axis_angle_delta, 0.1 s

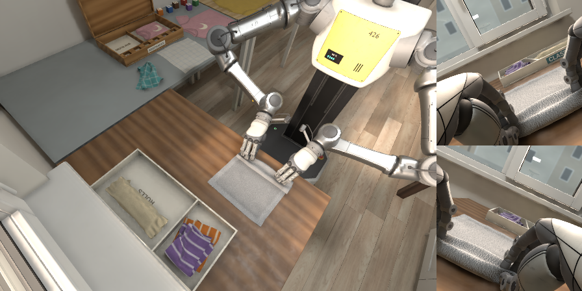R 606 -73 23, 41 23 -88, 91 0 42, 4, tips 18 46 130, 24 64 133, 6 67 134, -11 66 131. L 605 56 22, 41 -22 -88, -91 0 -42, 3, tips 18 -46 130, 24 -64 133, 6 -67 133, -11 -67 131. Base. Camera 1078 76 774, -46 -32 -83, -64 77 6

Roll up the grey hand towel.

right position: 0.2 0.0 -0.1; rotation: -0.02 -1.00 -0.01 3.2; gripper: 0.0; thumb: -0.1 0.8 -0.2; index: -0.1 -0.6 -0.2; middle: 0.0 -0.3 -0.1; ring: 0.0 -0.3 0.0
left position: 0.3 0.1 -0.1; rotation: -0.01 -1.00 0.00 2.8; gripper: 0.0; thumb: -0.1 -0.6 -0.2; index: 0.0 0.6 -0.1; middle: 0.0 0.3 0.0; ring: 0.0 0.2 0.0
base: 0.0 0.0 0.0
